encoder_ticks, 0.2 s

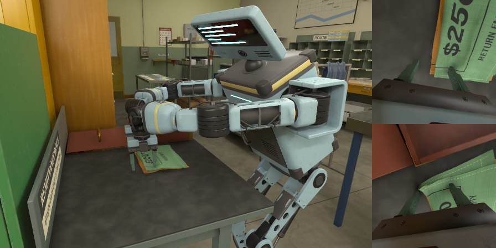R joints 112 42 -90 90 -95 86 -38, 555 -246 15, -4 0 -100, -100 7 4, 74. L joints 116 -5 -95 55 90 -85 -34, 570 -54 24, -3 1 -100, -100 7 3, 74. Torso joints 364. Base. Camera 734 831 468, -34 -89 -29, -93 36 1
3319,2526,1025,3067,971,3024,1616,74,3364,1994,967,2679,3073,1083,1662,74,364,0,0,2048

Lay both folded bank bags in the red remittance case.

3318,2520,1025,3045,967,3018,1571,74,3361,2001,966,2703,3070,1086,1705,74,364,0,0,2048
